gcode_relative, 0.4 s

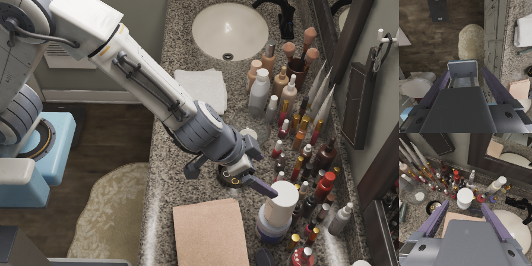R 212 -679 315, 14 -56 -82, -97 -24 0, 80. L 621 -84 399, 0 0 -100, 0 -100 0, 80. Camera -215 -558 1026, 60 2 -80, 3 -100 0

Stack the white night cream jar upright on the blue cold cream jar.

T1 G91 G1 X-0.2 Y1.0 Z2.7 A0.3 B0.0 C0.0 S79.6
